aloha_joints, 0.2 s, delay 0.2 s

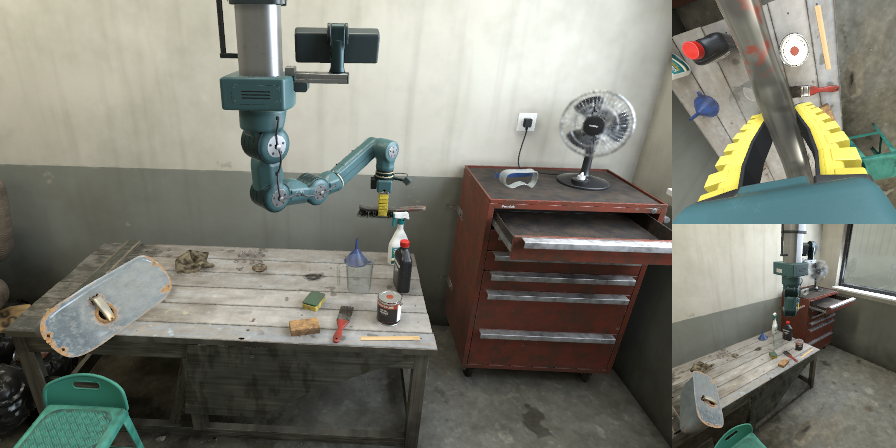R joints -43 3 67 46 0 -116 44, 364 262 434, 0 0 -100, -1 -100 0, 25. Torso joints 322. Base. Camera 236 -1225 1059, -2 91 -41, 100 3 1
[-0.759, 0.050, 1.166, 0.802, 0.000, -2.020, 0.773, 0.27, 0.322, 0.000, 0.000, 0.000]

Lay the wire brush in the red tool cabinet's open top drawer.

[-0.758, 0.051, 1.167, 0.802, 0.001, -2.022, 0.772, 0.02, 0.322, 0.133, -0.003, 0.000]
